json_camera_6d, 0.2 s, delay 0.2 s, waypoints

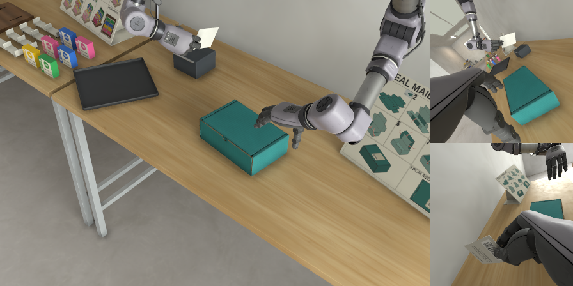R -63 -336 1652, 45 -6 89, 78 51 -36, 0, tips 15 41 124, 21 52 126, 5 51 125, -12 43 55, -28 41 51. L 179 -30 1381, -18 59 79, 68 65 -34, 92, tips 15 7 125, 25 -100 126, 5 -100 125, -16 -100 122, -38 -96 106. Base. Camera 1915, 0 -74 -67
{"right": {"position": [-0.063, -0.336, 1.652], "rotation": [0.430, -0.861, -0.272, 0.782, 0.506, -0.365], "gripper": 0.000, "thumb": [0.015, 0.041, 0.124], "index": [0.021, 0.052, 0.126], "middle": [0.005, 0.051, 0.125], "ring": [-0.012, 0.043, 0.055], "little": [-0.028, 0.041, 0.051]}, "left": {"position": [0.179, -0.030, 1.381], "rotation": [0.715, -0.471, 0.517, 0.676, 0.655, -0.338], "gripper": 0.092, "thumb": [0.015, 0.007, 0.125], "index": [0.025, -0.100, 0.126], "middle": [0.005, -0.100, 0.125], "ring": [-0.016, -0.100, 0.122], "little": [-0.038, -0.096, 0.106]}, "base": [0.000, 0.000, 0.000]}

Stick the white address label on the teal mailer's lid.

{"right": {"position": [-0.040, -0.327, 1.647], "rotation": [0.305, -0.951, -0.052, 0.825, 0.291, -0.485], "gripper": 0.000, "thumb": [0.017, 0.052, 0.120], "index": [0.020, 0.045, 0.122], "middle": [0.005, 0.047, 0.122], "ring": [-0.012, 0.042, 0.056], "little": [-0.028, 0.040, 0.051]}, "left": {"position": [0.179, -0.030, 1.381], "rotation": [0.705, -0.478, 0.524, 0.686, 0.649, -0.330], "gripper": 0.092, "thumb": [0.015, 0.007, 0.125], "index": [0.025, -0.100, 0.125], "middle": [0.005, -0.100, 0.125], "ring": [-0.016, -0.100, 0.122], "little": [-0.039, -0.098, 0.106]}, "base": [0.000, 0.000, 0.000]}
